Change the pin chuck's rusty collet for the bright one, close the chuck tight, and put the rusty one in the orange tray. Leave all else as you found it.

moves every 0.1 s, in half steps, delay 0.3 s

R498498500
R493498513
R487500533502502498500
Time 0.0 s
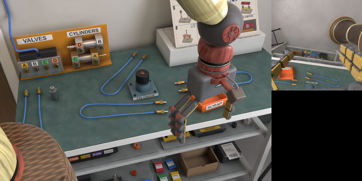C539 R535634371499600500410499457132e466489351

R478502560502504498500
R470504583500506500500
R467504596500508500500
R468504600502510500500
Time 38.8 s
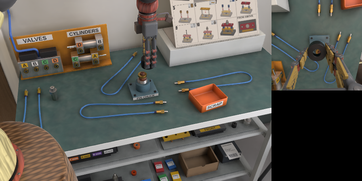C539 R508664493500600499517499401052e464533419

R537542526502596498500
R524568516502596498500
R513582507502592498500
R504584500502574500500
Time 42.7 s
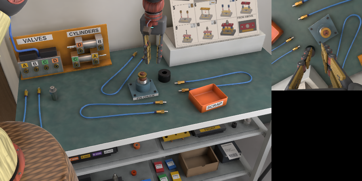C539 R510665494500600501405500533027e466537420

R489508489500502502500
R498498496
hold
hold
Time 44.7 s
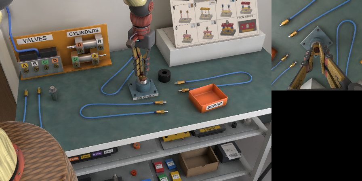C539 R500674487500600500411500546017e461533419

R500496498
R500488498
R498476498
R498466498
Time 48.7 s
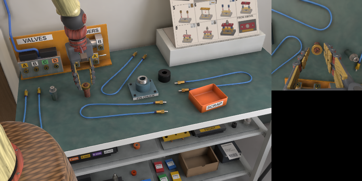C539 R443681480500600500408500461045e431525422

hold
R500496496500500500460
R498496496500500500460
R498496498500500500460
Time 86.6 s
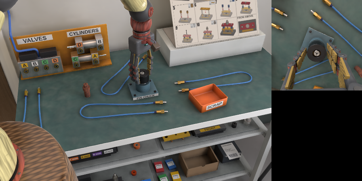C539 R500679487500600500431500428064e462537420

R498496496500388498500
R498496498500394500460
R500494498500420500460
R500496496500452500460
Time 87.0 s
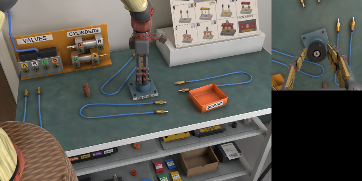C539 R501679487500600500507500400064e462537420

R498496496502478500500
R498496496502492500460
R500494498500498500460
R500494496500500500490
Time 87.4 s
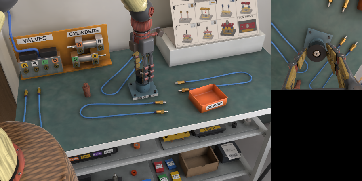C539 R500679487500600500556500417057e462537420

R500494496500502500490
R500494496500502500490
hold
hold
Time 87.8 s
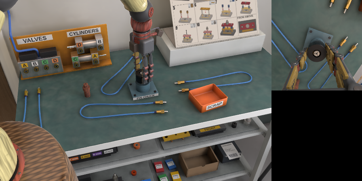C539 R500679487500600500557500418053e462537420

R500494496500546500500
R500494496500592500500
R500496498500610500500
R500496498500612500500
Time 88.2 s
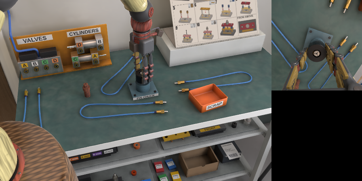C539 R500679487500600500553500415052e462537420

R500494498500612500500
R500496498500612502500
R500496498500612502500
R500494498500612502500
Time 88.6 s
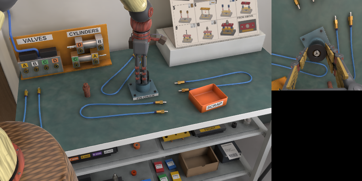C539 R500679487500600500475500403052e462537420

R500496498502610502500
R500496498502610502500
R500494498502612502500
R500496498502612502500
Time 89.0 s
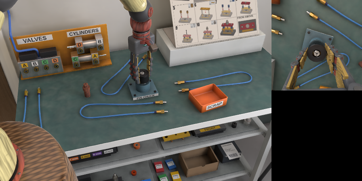C539 R500679487500600500411500454052e462537420

R500496498502612502500
R500496498502612502500
R500496498502612502500
R500496498502612502500
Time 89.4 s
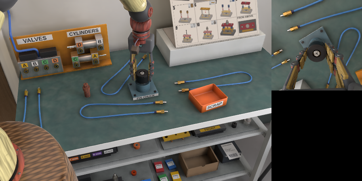C539 R500679487500600499406501535052e462537420

R502496498502612502500
R502496498502612502500
R502496498502612500500
R502496498504610500500
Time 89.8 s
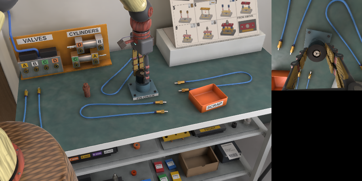C539 R500679487500600499463501593052e462537421

R500496496504610500500
R500496496504612500500
R500496496502612500500
R500496496502606500511
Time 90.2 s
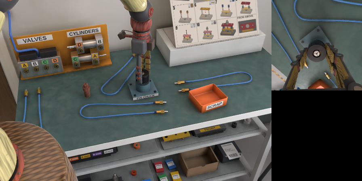C539 R500679487500600499544501590052e462537421

R500494496502580500500
R500494496502550500500
R500494496502524498500
R500494496502500498500
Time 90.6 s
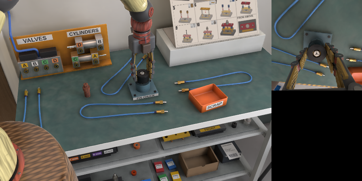C539 R500679487499600499595501532052e462537421

R500496496502454500500
R498498498500412500500
R498498498500392500500
R498496498500388500500
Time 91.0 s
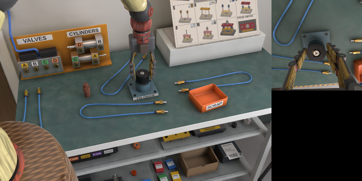C539 R501679487500600500597500522064e462537420

R500496496500388500500
R500496496500388500500
R500496496500388498500
R500496496502388498500
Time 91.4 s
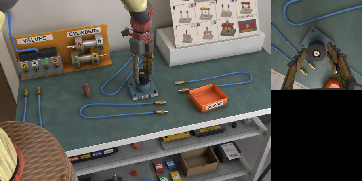C539 R500679487500600500552500585063e462537420

R498496498500388500500
R500496498500390500500
R500496498500390500500
R500496496500388498500
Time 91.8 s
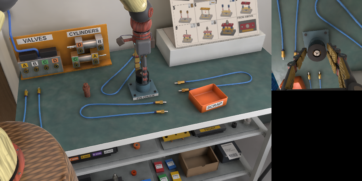C539 R500679487500600500471500596063e462537420

R498496496500388498500
R498496496500388500500
R500496498500388500500
R500496498500390498500
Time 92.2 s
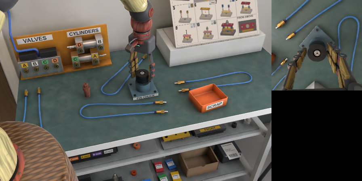C539 R501679487500600500410500543063e462537420

R500496498500390498500
R498496498500388500500
R500496496500388500500
R500496496500388500500
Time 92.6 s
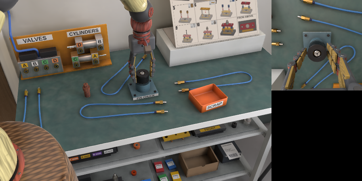C539 R500679487500600500407500462063e462537420

R498496496502388500500
R498496498502390500500
R500496496500390498500
R500494498500394498460
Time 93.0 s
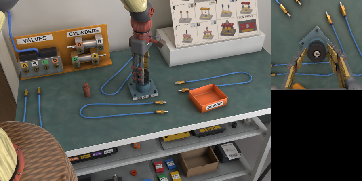C539 R501679487500600500467500406063e462537420

R498496498500420500460
R498496498500450500460
R500496496500476500500
R500494496502494500460
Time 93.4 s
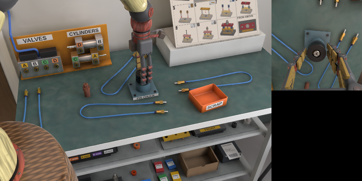C539 R500679487500600500543500410063e462537420

R500496496502500500460
R500496496500500500490
R500496496500500500490
R500496496500500500490
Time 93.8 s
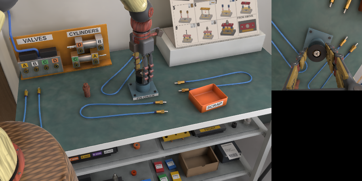C539 R500679487500600500557500418053e462537420

hold
hold
R500496496500548500500
R500496496500594500500
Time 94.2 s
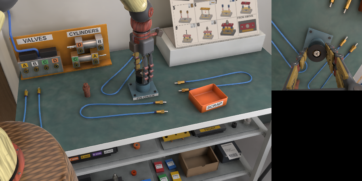C539 R500679487500600500557500418052e462537420

R500496496500610500500
R500496496500610502500
R500496498502612502500
R500496498502612502500
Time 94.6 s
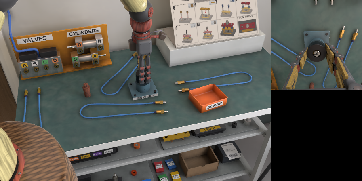C539 R500679487500600500516500401052e462537420

R500496498502612502500
R500496498502610502500
R500496498502610502500
R500496498502612502500
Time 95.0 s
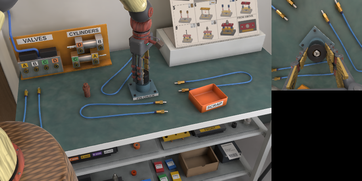C539 R500679487500600499438500422052e462537420

R500496498502612502500
R500496498502612500500
R500496498502612500500
R500496498502612500500
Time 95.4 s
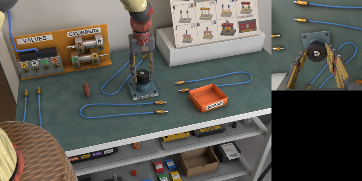C539 R500679487500600499400500494052e462537421

R502496498502612500500
R502496498502610500500
R502496498502610500500
R502496498502612500500
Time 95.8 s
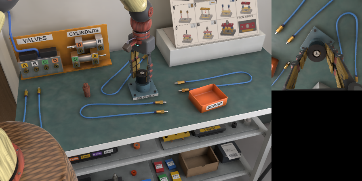C539 R500679487500600499428501570052e462537421

R502496498502612500500
R502496498502612500500
R502496496502612500500
R502496496502610500500
